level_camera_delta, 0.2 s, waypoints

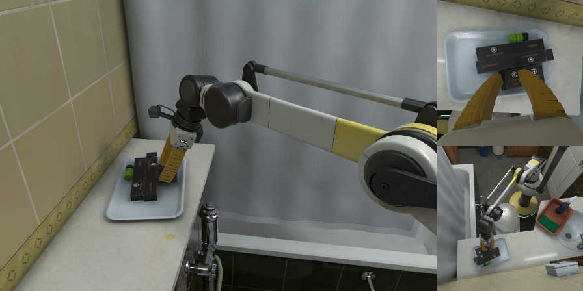R -139 498 744, -38 92 12, -14 -19 97, 38. Camera 540, 0 49 87, 100 -1 0

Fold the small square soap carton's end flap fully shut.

R500518503501500502499
